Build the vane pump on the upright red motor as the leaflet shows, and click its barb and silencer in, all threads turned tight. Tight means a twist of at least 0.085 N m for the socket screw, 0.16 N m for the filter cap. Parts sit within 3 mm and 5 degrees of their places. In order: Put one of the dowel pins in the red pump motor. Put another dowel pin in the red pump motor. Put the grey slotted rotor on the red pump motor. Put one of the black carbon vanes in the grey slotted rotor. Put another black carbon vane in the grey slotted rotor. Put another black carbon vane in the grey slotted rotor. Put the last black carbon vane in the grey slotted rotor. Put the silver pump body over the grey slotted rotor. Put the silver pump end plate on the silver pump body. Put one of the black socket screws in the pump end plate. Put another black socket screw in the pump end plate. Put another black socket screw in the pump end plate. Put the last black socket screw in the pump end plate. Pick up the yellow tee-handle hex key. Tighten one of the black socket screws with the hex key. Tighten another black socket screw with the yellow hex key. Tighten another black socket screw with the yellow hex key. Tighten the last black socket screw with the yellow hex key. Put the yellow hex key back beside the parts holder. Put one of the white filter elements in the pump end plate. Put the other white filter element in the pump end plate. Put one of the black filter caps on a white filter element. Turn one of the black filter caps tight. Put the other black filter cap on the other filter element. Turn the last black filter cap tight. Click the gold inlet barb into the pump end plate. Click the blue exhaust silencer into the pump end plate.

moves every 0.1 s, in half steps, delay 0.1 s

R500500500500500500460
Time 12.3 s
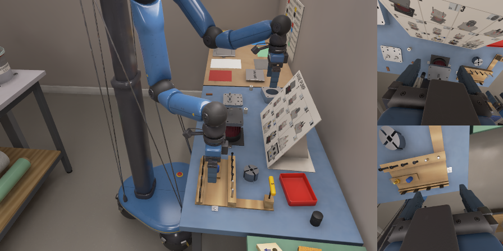C536 R513671411500600500488500401094e468626475 L582636506500600500488500401094e522602554

R507506503500506500460 L498506511498498498500
R520514506500514500460 L495516527497496494500
R537524511500532500500 L491528549497494494500
R554534516500554500460 L485540570498492498500
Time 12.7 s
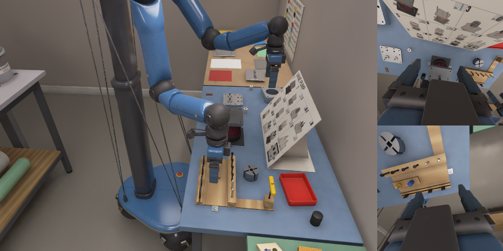C536 R516673412500600500479500402082e468626475 L581638510503600499490499401094e520605556

R562538517500562500460 L482546585500488500500
R560536517500562500466 L479546592500484500500
R547530513500550498500 L475540592500484500500
R528524509500530498500 L471536595500482500500
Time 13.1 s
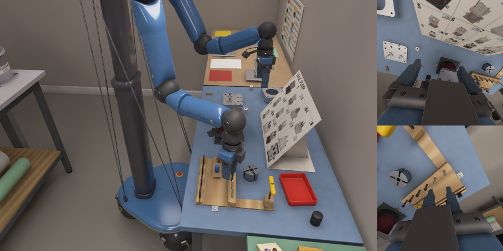C536 R530682416499600500439500421026e473625473 L577648529503600498500498400094e512615568

R513514506500514498500 L468532596500480500500
R504506501 L466528596502480502500
L466524596502480502500
R500500500500500500500 L464522597500478502500
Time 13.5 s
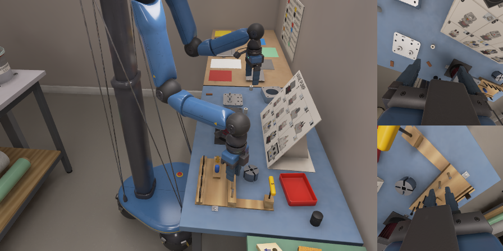C536 R532685416500600500431500428026e475625472 L570655551503600498515498401094e500622581

L463520595500478502500
L462518597503478504500
L462516597503476504500
L461514595502476502500
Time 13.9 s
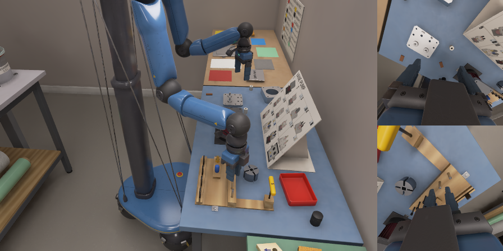C536 R533685417500600500431500428026e475625472 L561659573502600499532499405094e488626589

L459512595502478502500
L457510596501478504500
L460510597500476502500
L460508597502476502500
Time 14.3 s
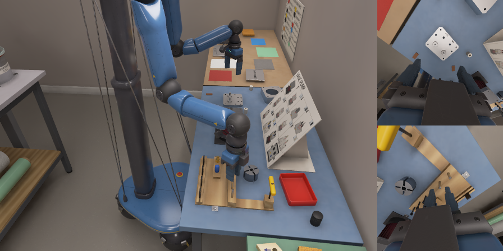C536 R532685416500600500431500428026e475625472 L552662594500600499548499412094e477627593

L460508597502478502500
L460506597502478500500
L460506597502478500500
L459506595502480500500
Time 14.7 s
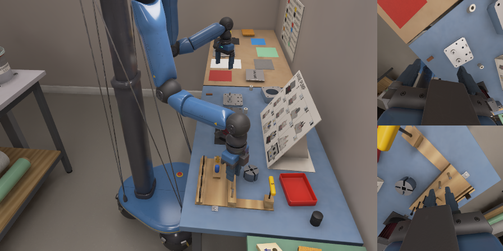C536 R532685416500600500431500428026e475625472 L543664616500600499563499422094e470627592

L457506596502480502500
L458504598502480502500
L460504599502482500500
L460504599502484500500
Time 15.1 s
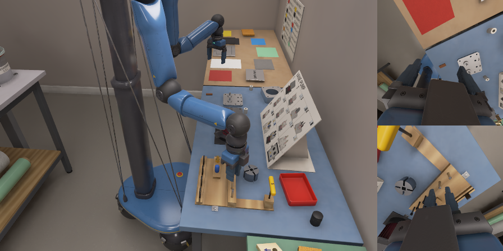C536 R532685416500600500431500428026e475625472 L533665637500600499574499433094e471627591

L459504595502486502500
L462502591502488502500
L470502575500492500500
L480502553500496500500
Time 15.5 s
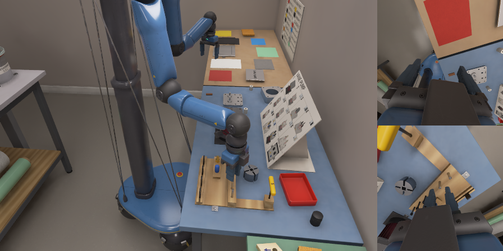C536 R532685417500600500431500428026e475625472 L524666657500600500581499441094e476627596

L490500531502498502500
L496498513
hold
hold
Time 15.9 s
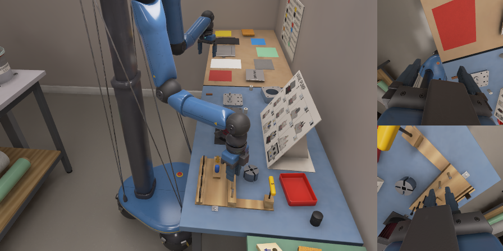C536 R532685417500600500431500428026e475625472 L522666663500600500582500443094e478627599

R500502500 L500500500
R500510500
R500522500
R500534500
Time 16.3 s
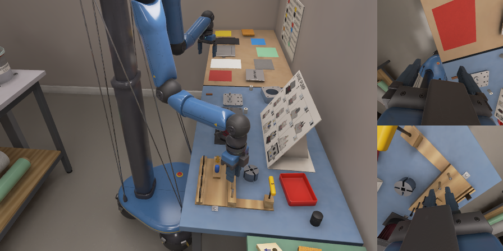C536 R532686416500600500431500428026e475625472 L522666663500600500582500442094e478627599

R500542500
R500538500
R500528500
R500514500
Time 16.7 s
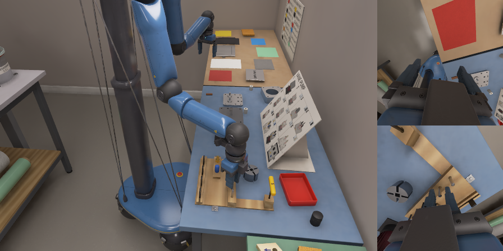C536 R533695416500600500431500428026e475625471 L522666662500600500582500442094e478627599

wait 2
R498498500500500500474
hold
R500500500
hold
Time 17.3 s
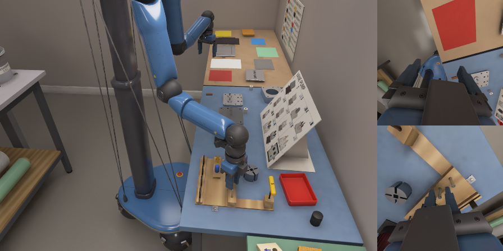C536 R532696416500600500431500428026e475625471 L522666663500600500582500442094e478627599

hold
hold
hold
hold
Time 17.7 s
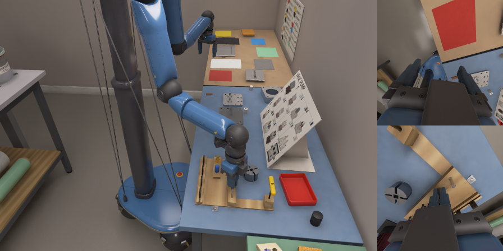C536 R533696416500600500431500428007e475625471 L522666663500600500582500442094e478627599

R500480500
R500460500
R498444502500498500500
R498436509500494500500
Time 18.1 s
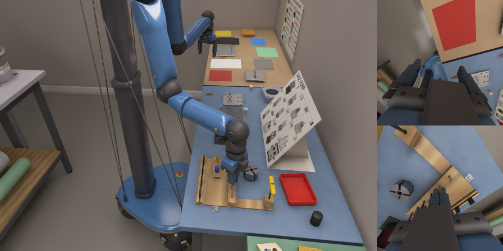C536 R533690417500600500431500428007e475625472 L522666662500600500582500442094e478627599

R493432528500490500500
R487432549500484500500
R483440570500478502500
R484450585502474502500
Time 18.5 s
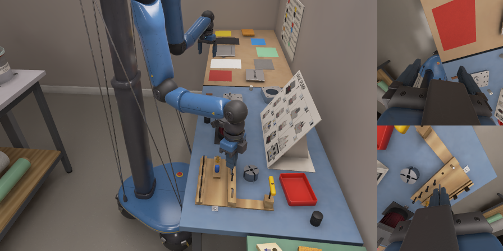C536 R531675424501600499438500421007e471626476 L522666662500600500582500442094e478627599

R485460590502470500500
R486468594500468500500
R486474598500466500500
R488478598502464502500
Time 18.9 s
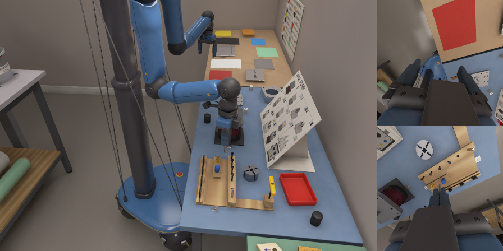C536 R527666445500600499458499409007e462627485 L522666663500600500582500442094e478627599

R493482599502464502500
R495484601502464500500
R497486602502464500500
R501490602502462498500
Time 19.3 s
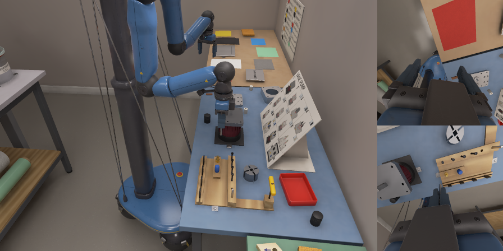C536 R525662467500600499485499401007e453627488 L522666663500600500582500442094e478627599

R507492600502464498500
R511494602502466498500
R516496603502466498500
R520498602502468498500
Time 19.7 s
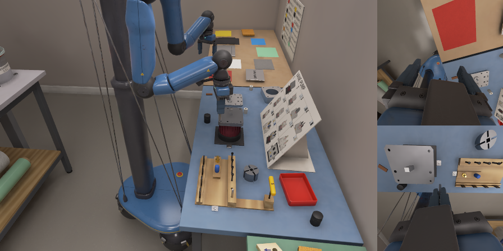C536 R527660489502600499512499401007e450627486 L522666663500600500582500442094e478627599

R528502601502470500500
R533504596502474502500
R537508585501478504500
R536512570501484504500
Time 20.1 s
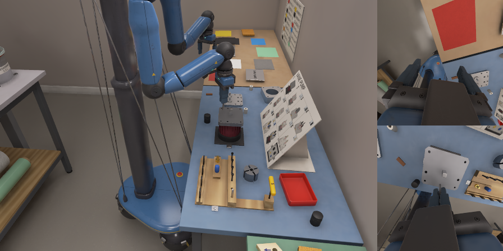C536 R533661510502600500533499406007e459627485 L522666663500600500582500442094e478627599

R527514546500490502500
R514514522
R505510507502498500500
hold
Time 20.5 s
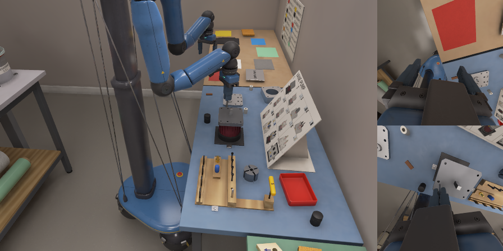C536 R538664519500600500539500408007e467627489 L522666663500600500582500442094e478627599

R500500500
hold
hold
R505502505
R508502509
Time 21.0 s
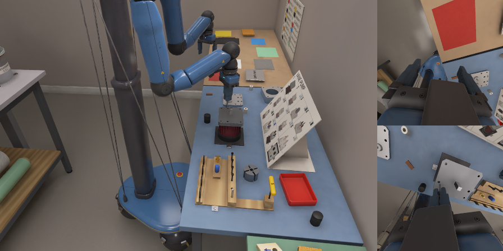C536 R538664519500600500539500408007e467627489 L522666663500600500582500442094e478627599

R505502505
hold
R500500500
hold
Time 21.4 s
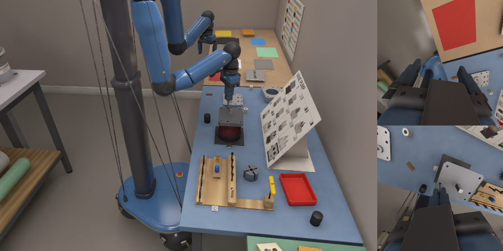C536 R539665520500600500539500408007e469627489 L522666663500600500582500442094e478627599

hold
R500502500
R500506500
R500510500
R498510500
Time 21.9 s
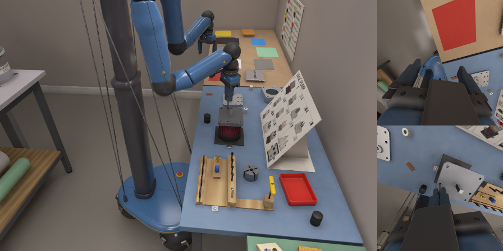C536 R539666520500600500539500408007e468627489 L522666663500600500582500442094e478627599

R498512500
R500510500
R500508500
hold
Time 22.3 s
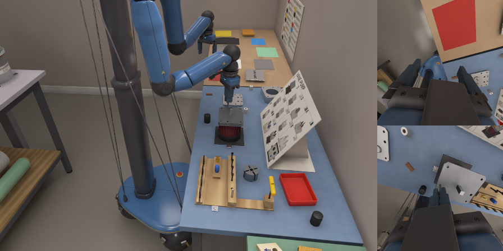C536 R539667520500600500539500408007e468627489 L522666663500600500582500442094e478627599

hold
hold
R500512500
R500516500
R500518498
